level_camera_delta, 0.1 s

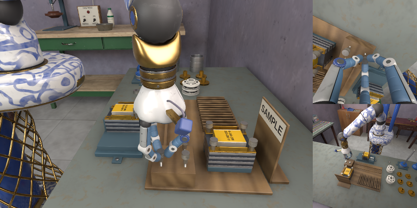R 0 276 319, 0 100 1, -99 0 14, 11, tips 0 -13 146, 12 7 146, -12 7 146. Base. Camera 355, -2 47 88, 100 3 0

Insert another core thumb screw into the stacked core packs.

R500487500500500500489t500508496i491495495m509494494 B500500500
